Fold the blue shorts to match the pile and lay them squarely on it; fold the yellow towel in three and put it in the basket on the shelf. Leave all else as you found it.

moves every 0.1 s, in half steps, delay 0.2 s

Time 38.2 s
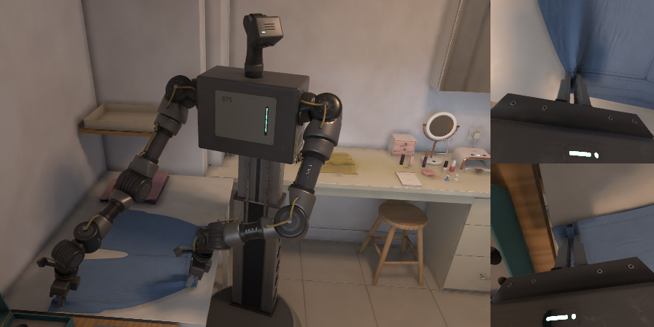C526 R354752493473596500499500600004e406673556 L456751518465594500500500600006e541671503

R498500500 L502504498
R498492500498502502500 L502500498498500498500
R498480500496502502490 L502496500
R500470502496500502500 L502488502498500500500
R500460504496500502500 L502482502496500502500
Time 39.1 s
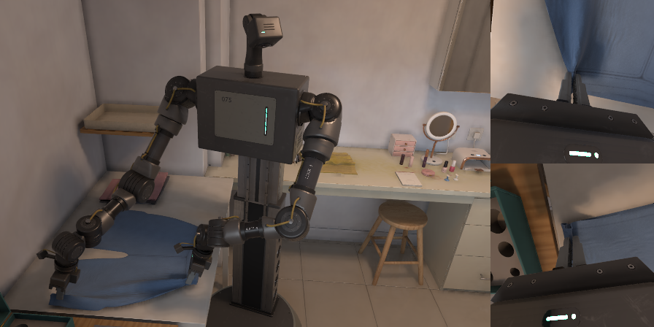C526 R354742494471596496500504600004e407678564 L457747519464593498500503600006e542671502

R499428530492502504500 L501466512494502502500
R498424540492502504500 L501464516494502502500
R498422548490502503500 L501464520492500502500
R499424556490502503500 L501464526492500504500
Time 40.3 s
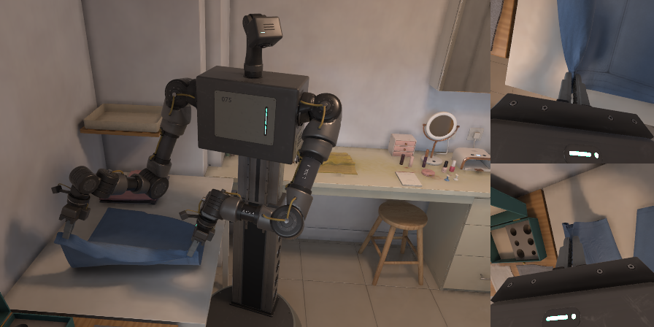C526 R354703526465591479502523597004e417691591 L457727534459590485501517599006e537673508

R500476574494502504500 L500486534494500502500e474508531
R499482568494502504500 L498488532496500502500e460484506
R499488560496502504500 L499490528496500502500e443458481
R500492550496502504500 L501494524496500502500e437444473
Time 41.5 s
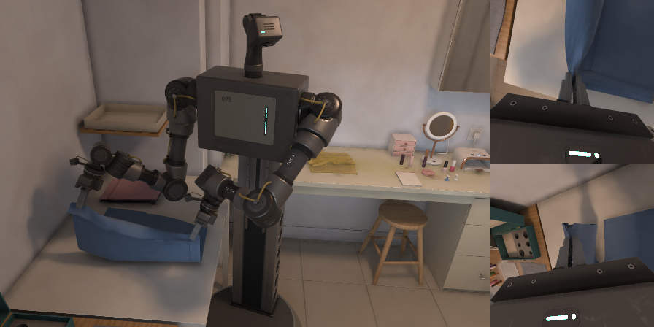C526 R354696553461588471502532595004e433694593 L457722546456587479502524597006e518661508

hold
hold
hold
hold
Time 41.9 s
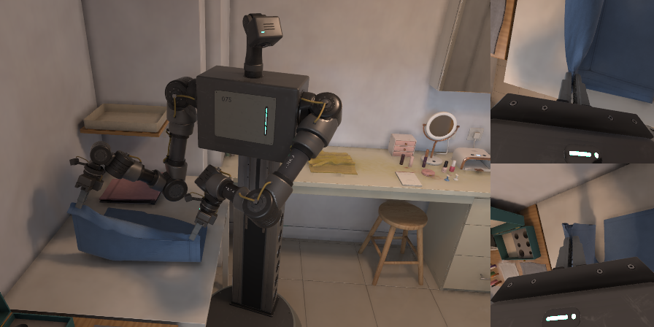C526 R354696553461588471502532595004e433694593 L457722546456587479502524597006e518661508

hold
hold
hold
hold
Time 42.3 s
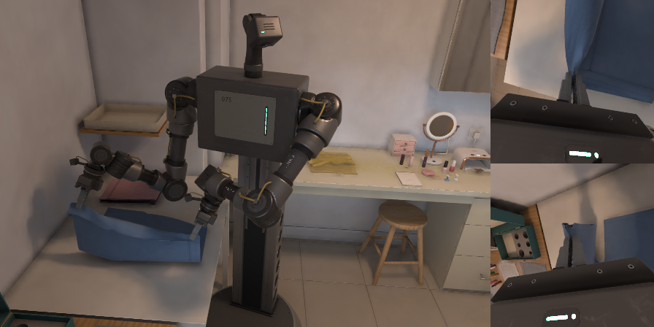C526 R354696553461588471502532595004e433694593 L457722546456587479502524597006e518661508

hold
R500500498 L502500498
R500500494 L500500496 B499500499
R498498490 L500500494 B497500497
R499498488 L500500492 B496500495
R499498486 L500500490 B495500493
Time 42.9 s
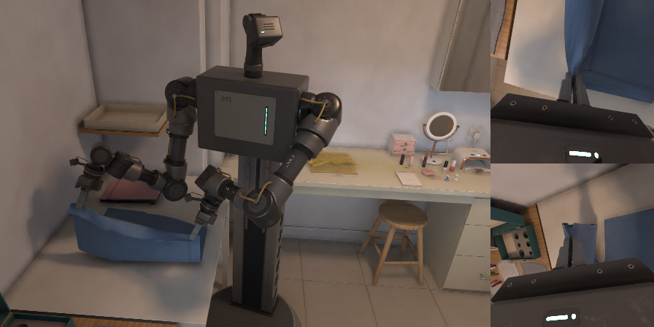C526 R354696553461588472502532595004e432694594 L457722546456587479502524597006e519661508

R499500482500498500500 L501500484500498500500 B494500492
R497500474 L501500480500496500500 B493500491
R500498466498496500500 L501500476 B492500490
R500498462498496502500 L501500474500496500500 B491500489
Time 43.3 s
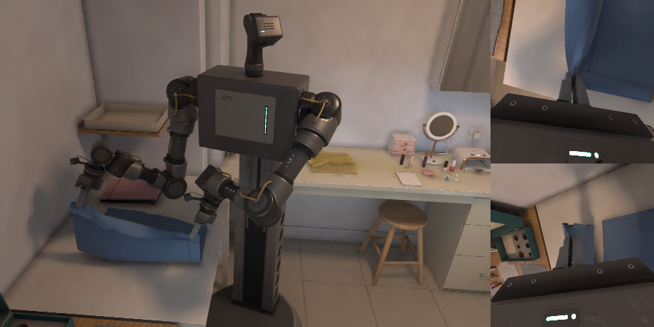C526 R354696555461588472504531595004e431694598 L456722547456587480503524597006e519660508

R500498458500496502500 L501500470500496500500 B490500488
R498498454500496500500 L502500468500494500500 B489500486
R499498448498494500500 L502500466498494500500 B488500485
R499500444498494500500 L502500464498494500500 B487500484
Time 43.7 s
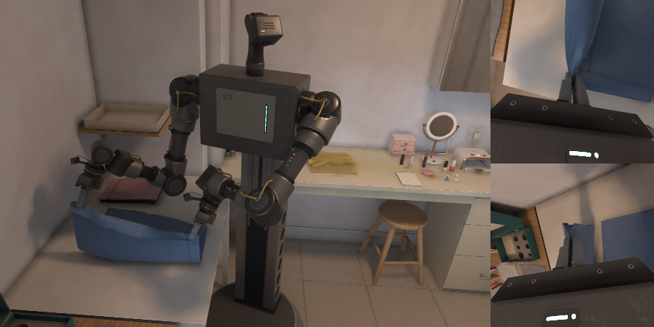C526 R353696556460588473504531595004e430693603 L456722547456587480504524597006e520659508

R499498440500494502500 L502500460500494500500 B486500483
R499498436500494502500 L502500458500494500500 B486500482
R499498432500492500500 L504500458500494500500 B485500482
R500498428498492500500 L504500456500492500500e515486475 B484500481
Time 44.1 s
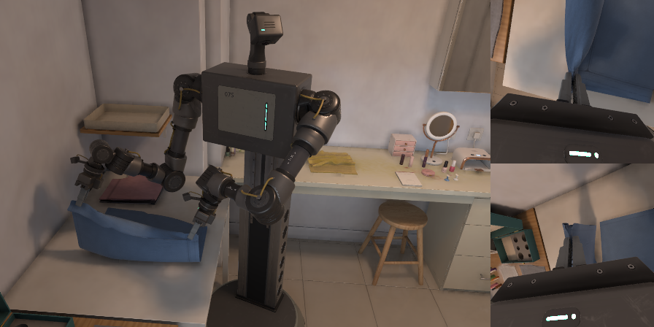C526 R353696557460588473505531595004e427691609 L455722548455587480505524597006e521658509

R500498424498492502500 L504500452500492500500 B484500480
R500498426498492502500 L502500452500492500500 B484500479
R500498422500492500500 L502500450500492500500 B483500479
R500498420500492500500 L504500450500492500500 B483500479
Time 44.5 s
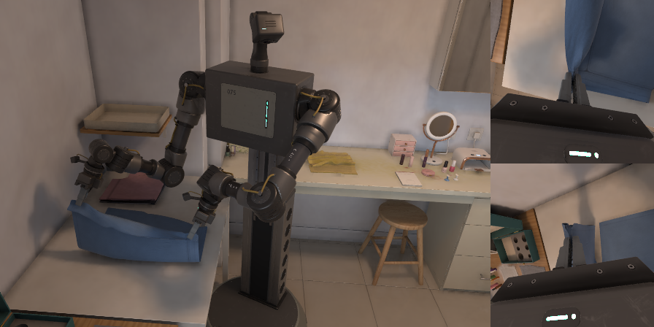C526 R352696558460588473505532595004e426689614 L455722548455587481505524597006e522655509

R500498418500492502500 L507500448498490500500 B483500478
R500498416498492502500 L505500448498490500500 B482500478
R500496416498490500500 L505500448500490500500 B482500478
R502498414498490500500 L505500448500492500500 B483501478
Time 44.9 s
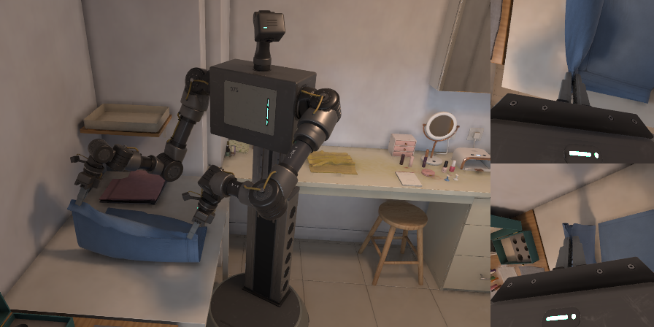C526 R352696559460588473506531595004e424685620 L454722548455587480505524597006e523654511

R502498414498490502500 L507500446500492500500e519484475 B483501478
R502498412500492502500 L505500446500490498500 B482500479
R502498412500490500500 L507500448500490498500 B483500481
R504496416500490500500 L508498450500490500500 B484500480
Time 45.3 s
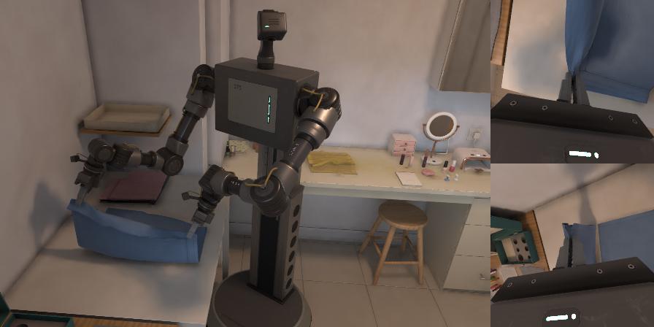C526 R352696559460588473505532595004e424681623 L454722548455587481505524597006e524651512

R502498420498492500500 L506500450500492500500 B484500480
R502498422498492502500 L504500452500492500500 B484500481
R502498426498492502500 L506500454498492500500 B485500481
R504498428500492502500 L506500456498492500500 B486500482
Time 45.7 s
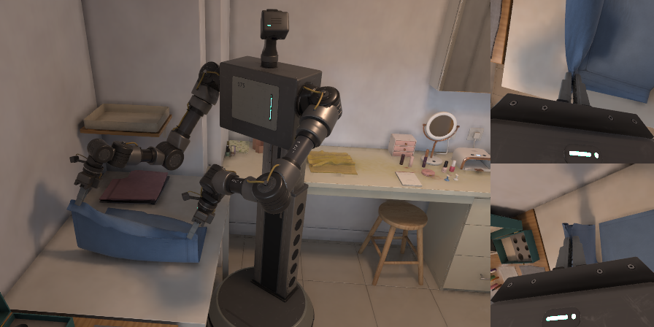C526 R352696558460588473505532595004e425675625 L454722548456588481505524597006e526649513

R503498430500492500500 L506500458500492500500 B487500483
R503498432500492500500 L508500458500492500500 B487500484
R503498434498492500500 L508500460500492500500e515488483 B488500485
R505498440498494502500 L508500464500494500500 B489500487
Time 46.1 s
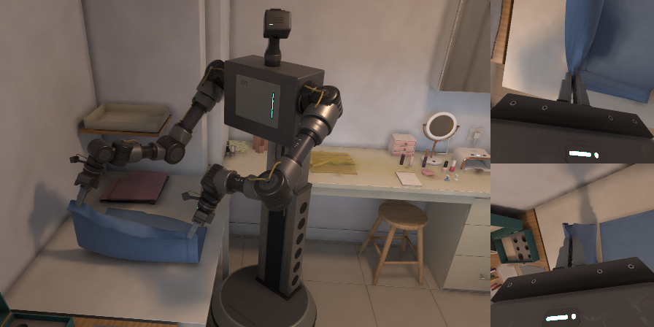C526 R352696557461588473504531595004e426668626 L454722548455587480504524597006e527648514

R505498444500494502500 L508500466500494500500 B490500488
R504500450500494500500 L508500468500494500500 B490500489
R504498454498494500500 L507498472500494500500 B492500490
R504498458 L507500476500494498500 B493500492
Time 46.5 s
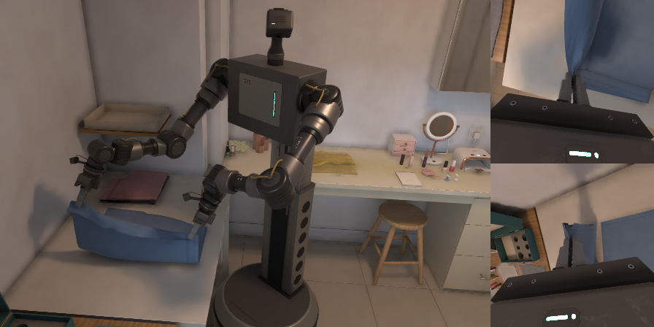C526 R353696556461588472503531595004e427662626 L455722548455587480503524597006e529646515

R504498464500496502500 L507500478 B494500493
R504498468 L507500480498496500500 B495500494
R505500476500496500500 L507500484 B497500496
R505498478 L506500490500496500500 B498500498
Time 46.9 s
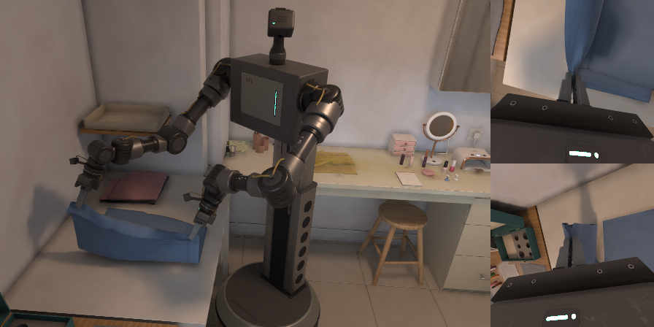C526 R354696554461588472503532595004e428658626 L456722547456587480503524597006e530646515

R505500484 L508500492
R503498488500498502500 L506500494
R502498492 L506500496
hold
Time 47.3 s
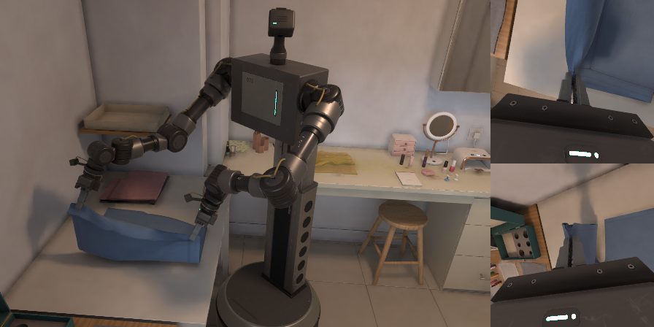C526 R355696552461588471502532595004e429655624 L457722546456587479501524597006e531646515

hold
hold
L500500500
R500500500
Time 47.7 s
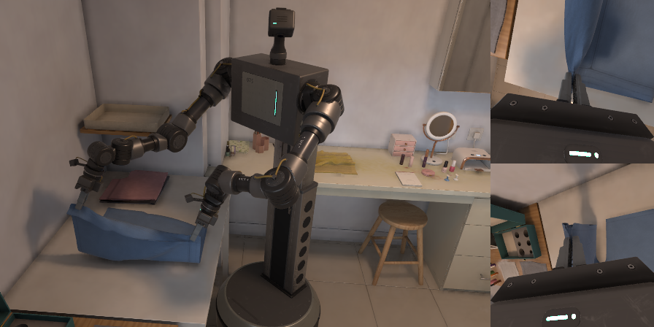C526 R355695551461588471501532595004e429655624 L458722545456587479501524597006e532646514

hold
hold
hold
hold
hold
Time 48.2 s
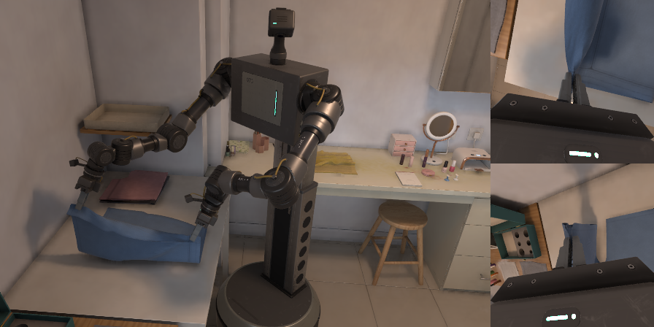C526 R355696551461588471501532595004e429655624 L457722545456587479501524597006e531646514

hold
hold
hold
R499496522500500502500 L499494514494502502500
